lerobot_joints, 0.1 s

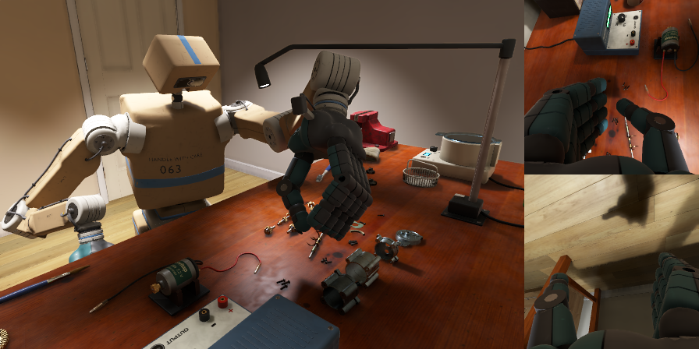R joints 2 45 143 31 -91 -55, 446 -321 479, 44 0 -90, 0 100 0, 156, tips 0 -96 181, 43 93 184, 14 93 184, -14 93 184, -43 93 184. L joints 107 17 38 37 -90 47, 875 4 854, 43 -44 -79, -86 -47 -21, 16, tips 0 22 180, 43 -19 184, 14 -19 184, -14 -19 184, -43 -19 184. Torso joints 128. Camera 1247 -300 1094, -83 46 -33, 48 87 0
{"right_j1.pos": 2.3, "right_j2.pos": 45.0, "right_j3.pos": 142.8, "right_j4.pos": 31.0, "right_j5.pos": -91.0, "right_j6.pos": -55.4, "right_grip.pos": 100, "right_thumb_x.pos": 0.0, "right_thumb_y.pos": -95.8, "right_thumb_z.pos": 180.6, "right_index_x.pos": 42.7, "right_index_y.pos": 92.9, "right_index_z.pos": 183.7, "right_middle_x.pos": 14.2, "right_middle_y.pos": 92.9, "right_middle_z.pos": 183.7, "right_ring_x.pos": -14.2, "right_ring_y.pos": 92.9, "right_ring_z.pos": 183.7, "right_little_x.pos": -42.7, "right_little_y.pos": 92.9, "right_little_z.pos": 183.7, "left_j1.pos": 106.9, "left_j2.pos": 17.3, "left_j3.pos": 38.3, "left_j4.pos": 36.9, "left_j5.pos": -90.2, "left_j6.pos": 47.2, "left_grip.pos": 10, "left_thumb_x.pos": 0.0, "left_thumb_y.pos": 22.5, "left_thumb_z.pos": 180.4, "left_index_x.pos": 42.7, "left_index_y.pos": -19.4, "left_index_z.pos": 183.6, "left_middle_x.pos": 14.2, "left_middle_y.pos": -19.4, "left_middle_z.pos": 183.6, "left_ring_x.pos": -14.2, "left_ring_y.pos": -19.4, "left_ring_z.pos": 183.6, "left_little_x.pos": -42.7, "left_little_y.pos": -19.4, "left_little_z.pos": 183.6, "t1.pos": 128.2}

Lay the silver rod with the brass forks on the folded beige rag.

{"right_j1.pos": 2.2, "right_j2.pos": 45.1, "right_j3.pos": 142.8, "right_j4.pos": 31.1, "right_j5.pos": -90.9, "right_j6.pos": -55.3, "right_grip.pos": 100, "right_thumb_x.pos": 0.0, "right_thumb_y.pos": -95.8, "right_thumb_z.pos": 180.6, "right_index_x.pos": 42.7, "right_index_y.pos": 92.8, "right_index_z.pos": 183.7, "right_middle_x.pos": 14.2, "right_middle_y.pos": 92.8, "right_middle_z.pos": 183.7, "right_ring_x.pos": -14.2, "right_ring_y.pos": 92.8, "right_ring_z.pos": 183.7, "right_little_x.pos": -42.7, "right_little_y.pos": 92.8, "right_little_z.pos": 183.7, "left_j1.pos": 108.4, "left_j2.pos": 15.7, "left_j3.pos": 37.8, "left_j4.pos": 29.9, "left_j5.pos": -95.2, "left_j6.pos": 51.7, "left_grip.pos": 10, "left_thumb_x.pos": 0.0, "left_thumb_y.pos": 22.5, "left_thumb_z.pos": 179.7, "left_index_x.pos": 42.7, "left_index_y.pos": -19.8, "left_index_z.pos": 183.5, "left_middle_x.pos": 14.2, "left_middle_y.pos": -19.8, "left_middle_z.pos": 183.5, "left_ring_x.pos": -14.2, "left_ring_y.pos": -19.8, "left_ring_z.pos": 183.5, "left_little_x.pos": -42.7, "left_little_y.pos": -19.8, "left_little_z.pos": 183.5, "t1.pos": 128.1}
